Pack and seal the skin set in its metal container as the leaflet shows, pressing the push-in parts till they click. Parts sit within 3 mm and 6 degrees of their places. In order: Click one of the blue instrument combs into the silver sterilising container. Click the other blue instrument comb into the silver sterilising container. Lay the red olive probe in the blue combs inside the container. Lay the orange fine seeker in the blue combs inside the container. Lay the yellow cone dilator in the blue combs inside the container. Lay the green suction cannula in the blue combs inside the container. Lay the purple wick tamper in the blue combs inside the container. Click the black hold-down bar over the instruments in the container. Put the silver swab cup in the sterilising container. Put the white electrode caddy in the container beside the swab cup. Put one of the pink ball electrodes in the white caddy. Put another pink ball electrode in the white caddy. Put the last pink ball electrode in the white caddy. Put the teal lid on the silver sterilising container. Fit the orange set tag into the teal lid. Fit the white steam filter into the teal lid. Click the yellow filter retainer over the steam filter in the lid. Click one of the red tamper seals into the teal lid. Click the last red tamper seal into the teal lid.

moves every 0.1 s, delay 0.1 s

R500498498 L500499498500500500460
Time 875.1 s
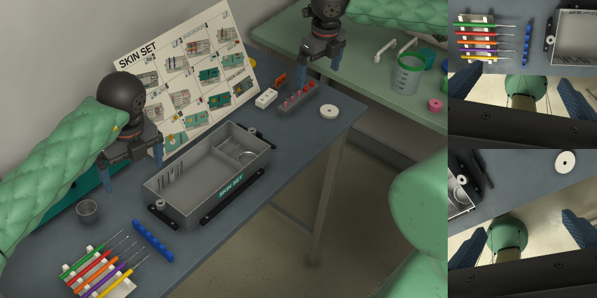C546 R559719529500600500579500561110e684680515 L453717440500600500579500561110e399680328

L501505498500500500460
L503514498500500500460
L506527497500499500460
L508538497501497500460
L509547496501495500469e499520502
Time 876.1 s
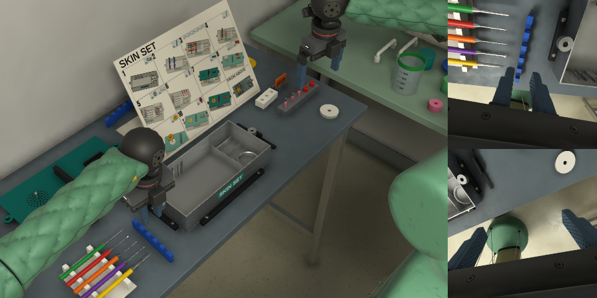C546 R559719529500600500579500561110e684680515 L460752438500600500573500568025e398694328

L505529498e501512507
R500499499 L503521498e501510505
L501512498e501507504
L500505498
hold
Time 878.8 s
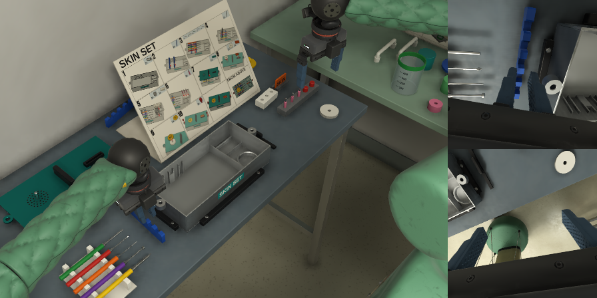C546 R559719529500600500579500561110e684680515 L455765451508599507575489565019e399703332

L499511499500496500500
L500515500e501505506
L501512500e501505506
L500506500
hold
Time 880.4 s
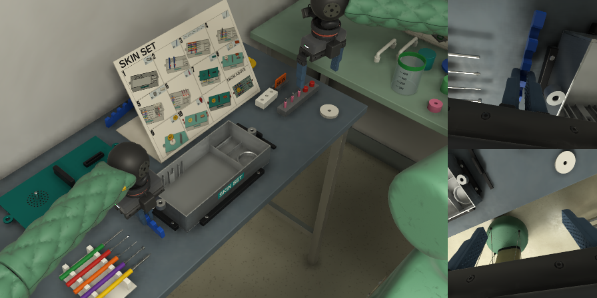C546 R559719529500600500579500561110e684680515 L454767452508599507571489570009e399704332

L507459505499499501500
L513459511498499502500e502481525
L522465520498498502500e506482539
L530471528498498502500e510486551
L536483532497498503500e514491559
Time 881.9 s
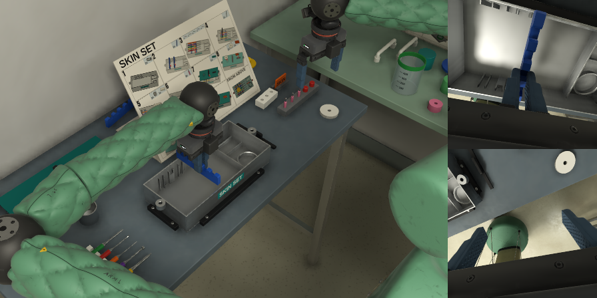C546 R559719529500600500579500561110e684680515 L486755481500600500566500575009e412696378

hold
L501501499
L502504499499500499500
L501508498
L500510498
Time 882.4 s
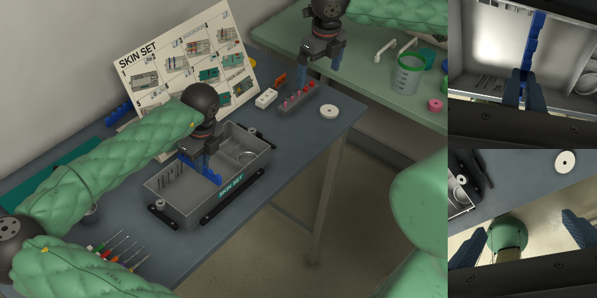C546 R559719529500600500579500561110e684680515 L487756482501600499566500575009e413697379

L500512499
L500512499
L500512498
L500513498
L500513499
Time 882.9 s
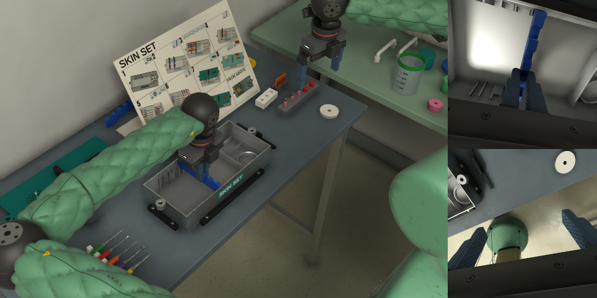C546 R559719529500600500579500561110e684680515 L487764481501600499566500575009e413700379

L500512499
L500512499
L500512498
L500510498
L500507499
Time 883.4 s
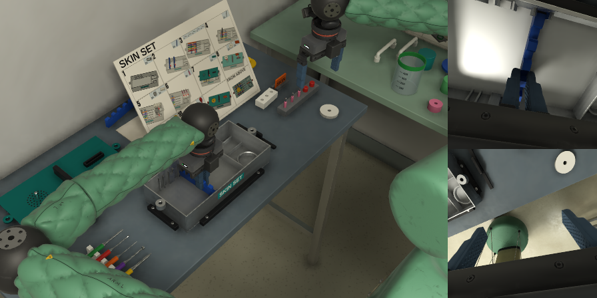C546 R559719529500600500579500561110e684680515 L487771481501600499566500575009e413704379

L500506499
L500508499
hold
hold
L500504499
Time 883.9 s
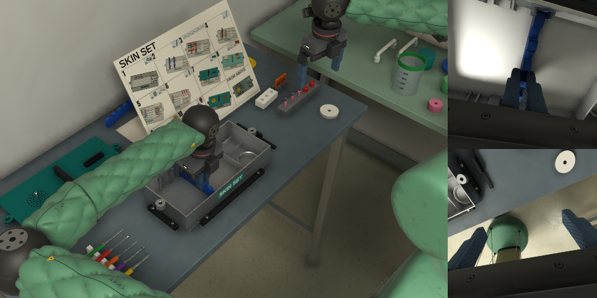C546 R559719529500600500579500561110e684680515 L487772481500600499566500575009e413705379

L500501499500500500511
hold
R500497498
hold
L500497498
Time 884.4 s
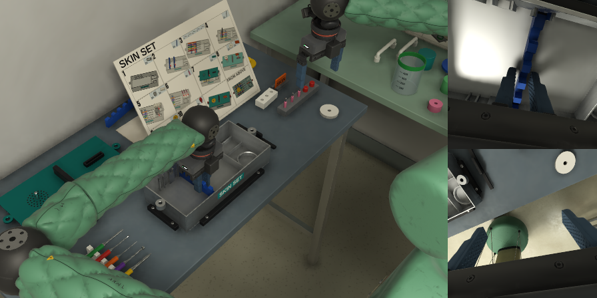C546 R559719529500600500579500561110e684680515 L487773482500600499566501575020e413705379

hold
hold
hold
hold
L500487499
L500474499
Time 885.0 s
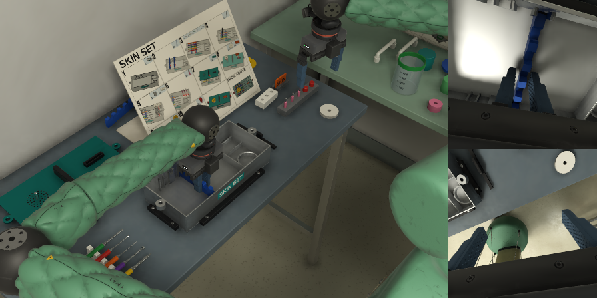C546 R559719529500600500579500561110e684680515 L487772481500600499566500575020e413705379

L499465499e500482503
L496464498
L480466498500497498500
L463472497499492496508
L450480501499483493500
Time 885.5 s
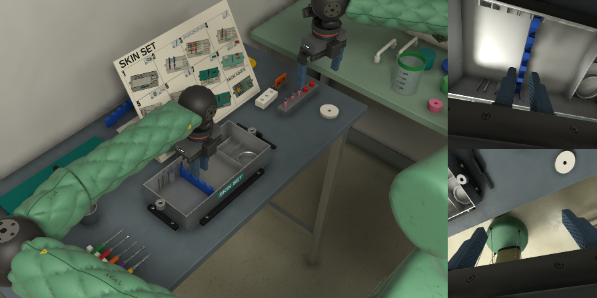C546 R559719529500600500579500561110e684680515 L483756481501600499565500576020e412696377

L447488506500475490500
L447496510501469488500
L447500513502466486500
L450503515505465486500
L449503518506464487500e495517481
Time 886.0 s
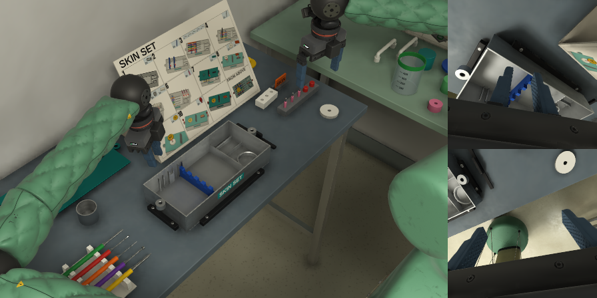C546 R559719529500600500579500561110e684680515 L456751486520598505522491597028e406700362

L450504521508465488500e497515487
L450504526510464489500e498515489
L453507530511464490500
L454508535512465492500
L459511540512468494500
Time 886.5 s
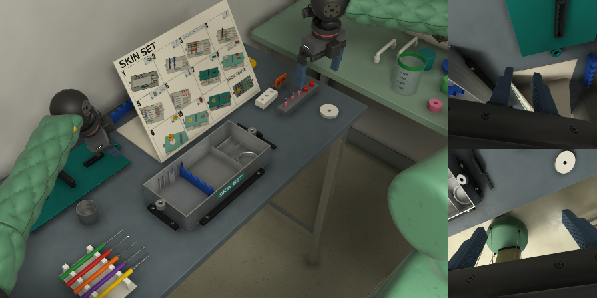C546 R559719529500600500579500561110e684680514 L428754499528589537453479586028e403707352

L465513543511473496500
L474513544508481498500
L482512544505488499500
L493510542503494500500
L503508537
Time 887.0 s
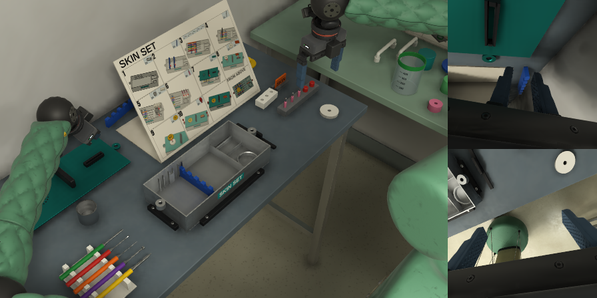C546 R559719529500600500579500561110e684680514 L410761522514579559420474554028e407715362

L510506532
L513504527
L514502522
L512501517
L507500509
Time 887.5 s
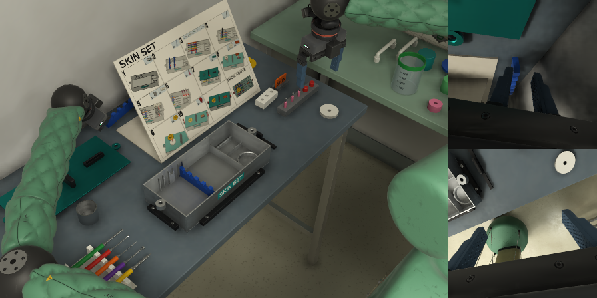C546 R559719529500600500579500561110e684680514 L414765539513579560419473553028e415717378

hold
hold
hold
hold
hold
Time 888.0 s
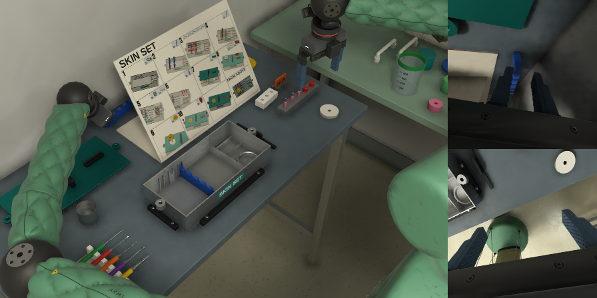C546 R559719529500600500579500561110e684680515 L416766541513579560419473553028e416717381

L501498499
hold
hold
hold
L505502504
L509507510500499500500
